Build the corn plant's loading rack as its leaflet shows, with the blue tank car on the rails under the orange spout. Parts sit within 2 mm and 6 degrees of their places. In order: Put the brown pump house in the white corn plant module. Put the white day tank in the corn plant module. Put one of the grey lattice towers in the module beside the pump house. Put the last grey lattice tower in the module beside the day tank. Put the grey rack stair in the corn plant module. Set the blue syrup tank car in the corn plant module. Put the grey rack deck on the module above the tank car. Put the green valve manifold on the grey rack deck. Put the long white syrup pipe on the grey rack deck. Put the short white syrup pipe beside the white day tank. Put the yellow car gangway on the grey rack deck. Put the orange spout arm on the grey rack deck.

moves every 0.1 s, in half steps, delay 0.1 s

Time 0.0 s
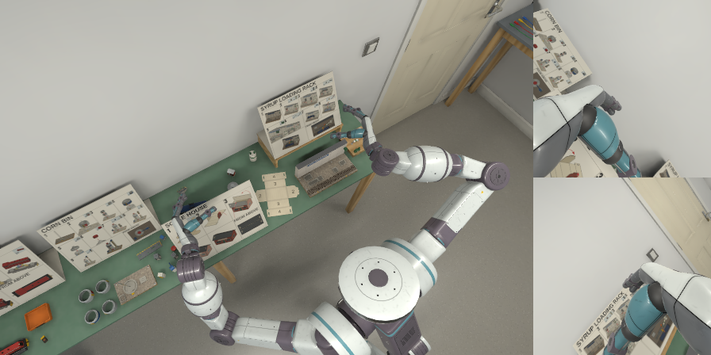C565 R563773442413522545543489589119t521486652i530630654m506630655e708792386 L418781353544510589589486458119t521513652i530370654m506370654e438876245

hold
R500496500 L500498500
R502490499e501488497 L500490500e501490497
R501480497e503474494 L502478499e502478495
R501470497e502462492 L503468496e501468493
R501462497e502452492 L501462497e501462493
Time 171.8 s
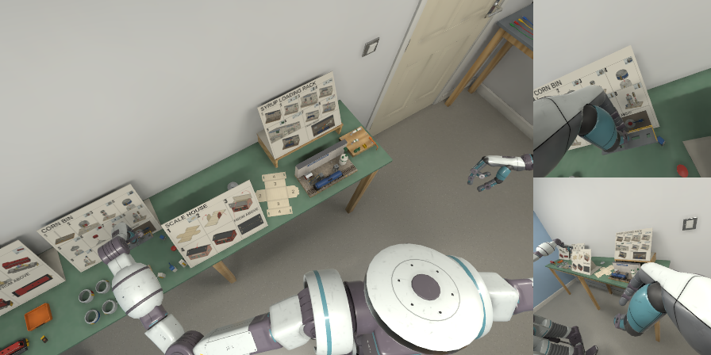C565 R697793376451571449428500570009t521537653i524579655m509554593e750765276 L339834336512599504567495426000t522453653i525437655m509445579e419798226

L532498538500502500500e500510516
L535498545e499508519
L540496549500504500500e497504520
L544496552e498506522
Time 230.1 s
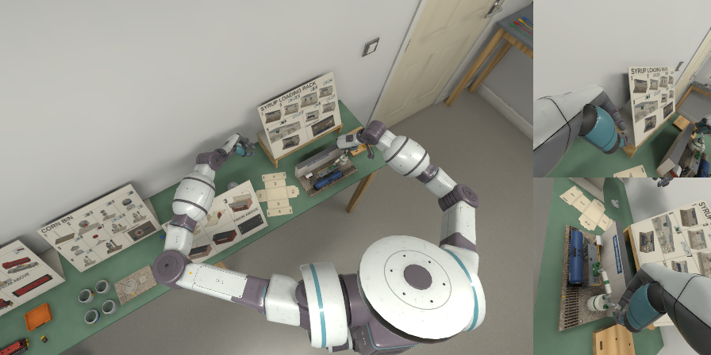C565 R587849452524594525404519521000t523544653i524571655m508556578e683808364 L466813432570571508511500401000t522456653i524428655m509445593e407772290

R502500499502492499500
R502500499500492500500
R500500500500494500500
R501500502503494501500
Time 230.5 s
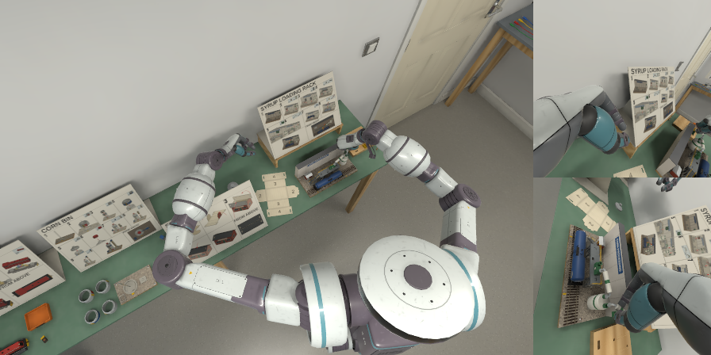C565 R587849452523594527403519516000t522544653i524571655m508556578e683808364 L466813432570571508511501401000t522456653i524428655m509445593e407772290

R500502500503492501500
hold
R502500499500496500500
hold
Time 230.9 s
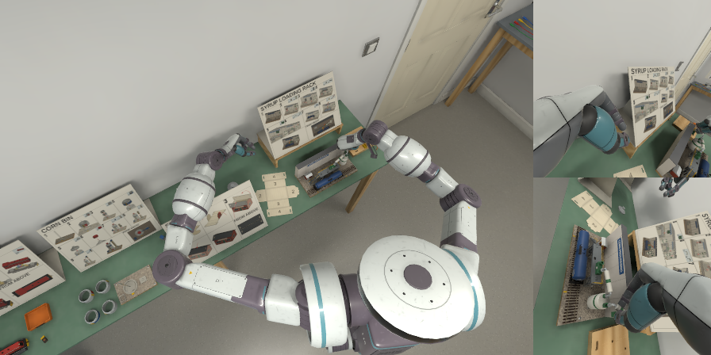C565 R587849452521593529402518512000t522544653i524571655m508556578e684808364 L466813432570571508511501401000t522456653i524428655m509445593e407772290

R500500500
hold
hold
R500500500498502501500
R501500502495502503500
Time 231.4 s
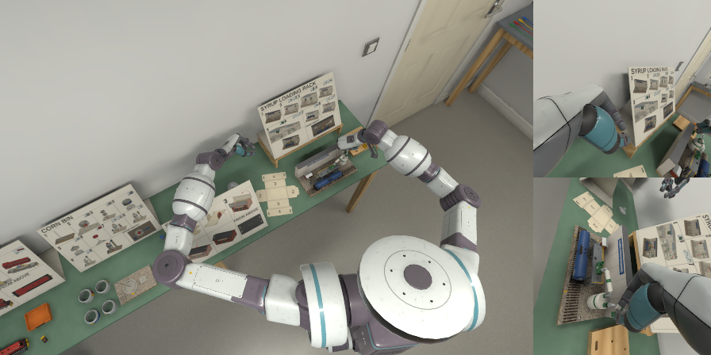C565 R587849452521593529402518512000t522544653i524571655m508556578e684808364 L466813432570571508511501401000t522456653i524428655m509445593e407772290

R501502502495502503500
R501504502
R500506500
R500506500
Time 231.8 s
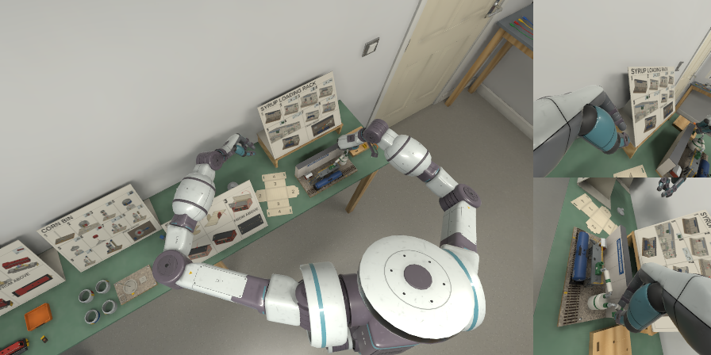C565 R587850452520594526402517512000t522544653i524571655m509556578e683808364 L466813432570571508511501401000t522456653i524428655m509445593e407772290

R500506500
R500506500
R500506500
R500508500
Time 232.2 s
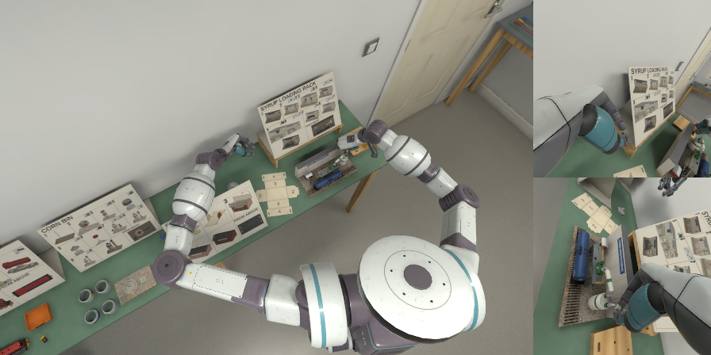C565 R587851452520594527402517512000t522544653i524571655m508556578e683808363 L466813432570571508511501401000t522456653i524428655m509445593e407772290

hold
hold
hold
hold
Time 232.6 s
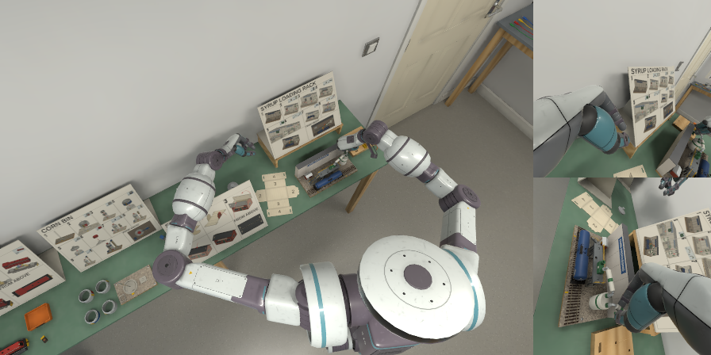C565 R587852452520594526402517512000t522544653i524571655m508556578e683809363 L466813432570571508511501401000t522456653i524428655m509445593e407772290

hold
Rt500505498i501494498
Rt500499500i500499500
Ri500501500
hold
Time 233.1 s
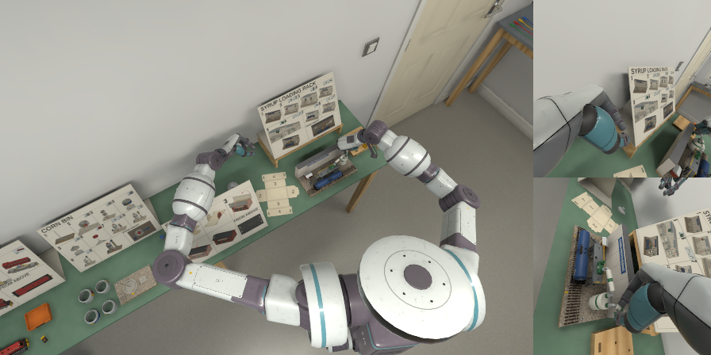C565 R587852452520594527402517512001t522542653i524571655m509556578e683809363 L466813432570571508511501401000t522456653i524428655m509445593e407772290

Rt501500500i500501500
Rt501499500i500501500
Rt500496500i499504500
hold
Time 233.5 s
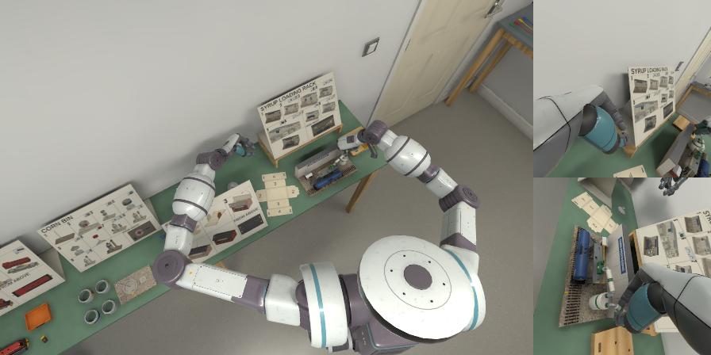C565 R587852452520594527402517512003t523541653i524573655m509556578e683809363 L466813432570571508511501401000t522456653i524428655m509445593e407772290

Ri499504500m500500502
Rt499500500m500499506
R497494499m500496507
R496482497m500499506
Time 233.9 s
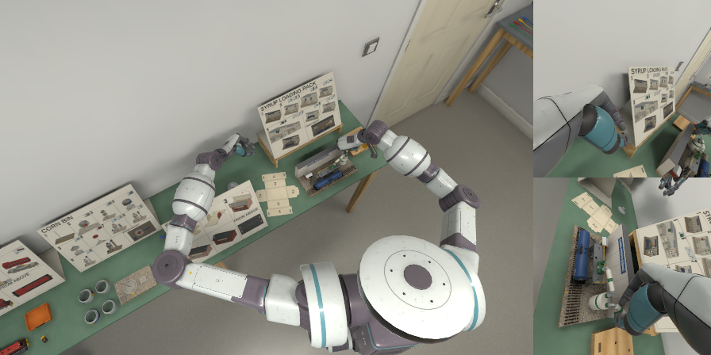C565 R587851452520594526402517512007t522538653i523577655m509554583e683809363 L466813432570571508511500401000t522456653i524428655m509445593e407772290

R494472497m500500503
R494466497m500500503
R492462502m500500503
R492452511
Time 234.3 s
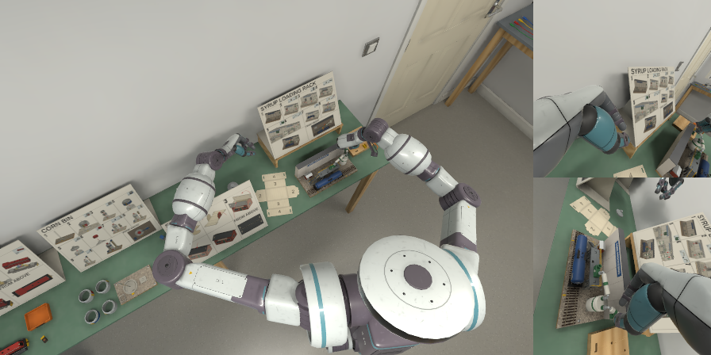C565 R586845452520594527402517512006t521539653i523577655m509553588e683806365 L466813432570571508511501401000t522456653i524428655m509445593e407772290

R496454518m500500503
R499464523m500500503
R501480520
Rm500501502
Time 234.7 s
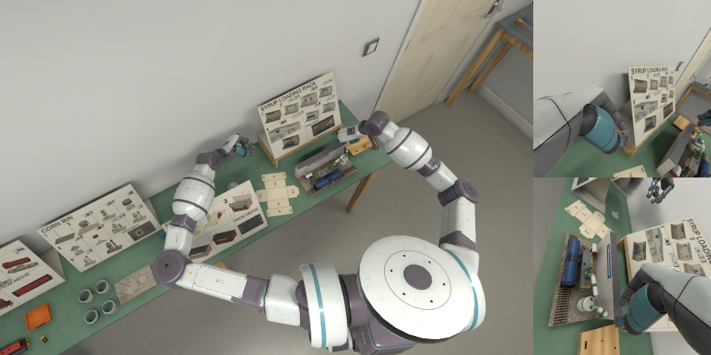C565 R585838456520594526402517512006t521539653i523577655m509553591e681803368 L466813432570571508511500401000t522456653i524428655m509445593e407772290

Rm500501502
hold
hold
R500498500
hold
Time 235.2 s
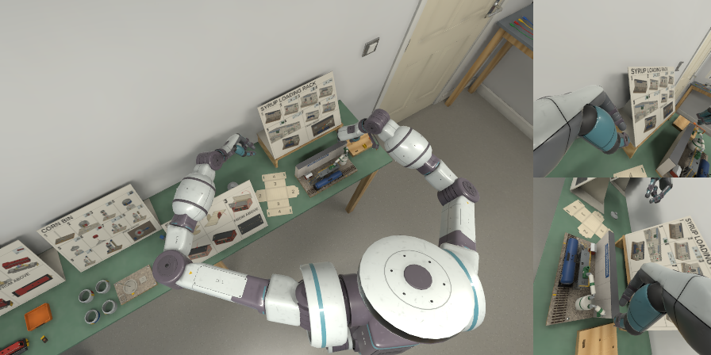C565 R585837456520594526402517512007t521539653i523577655m509555593e680803368 L466813432570571508511501401000t522456653i524428655m509445593e407772290

R505500497496502500500
R517500493490506503500
R530496488485510506500
R545496483479516507500
R554498478473518510500
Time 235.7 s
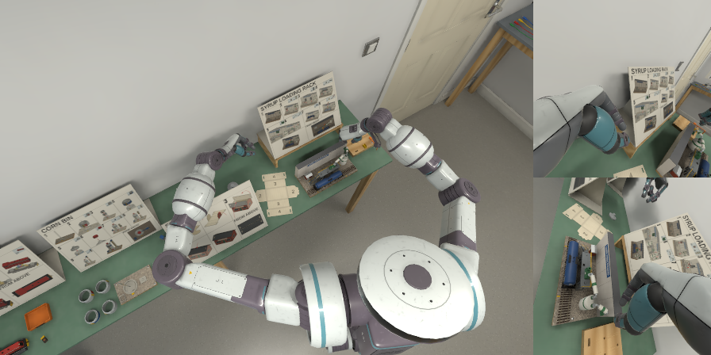C565 R589836454519597518403516516007t521539653i523577655m509555593e683802367 L466813432570571508511501401000t522456653i524428655m509445593e407772290

R559498475470520512500
R561496474470522512500
R559496475471522513500
R562498476471522513500
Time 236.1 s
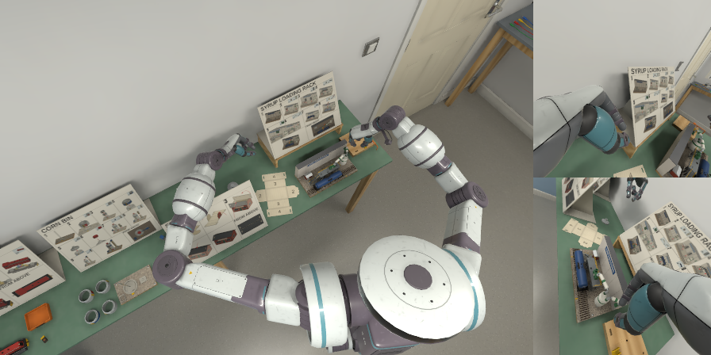C565 R600836449513599499404513526007t521539653i523577655m509555593e689803363 L467813432570571508511501401000t522456653i524428655m509445593e407772290

R564498475470520516500e540498469
R563498473470520516500
R563500473473522517500
R563500473474522519500
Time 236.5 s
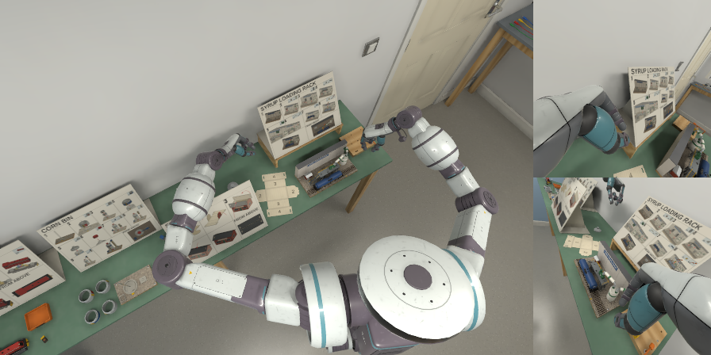C565 R612835443501598478408509538007t521539653i523577655m509555593e697803357 L466813432570571508511501401000t522456653i524428655m509445593e407772290

R564498472474522519500
R564498472475520520500
R564500472475520520500
R564502472476522522500
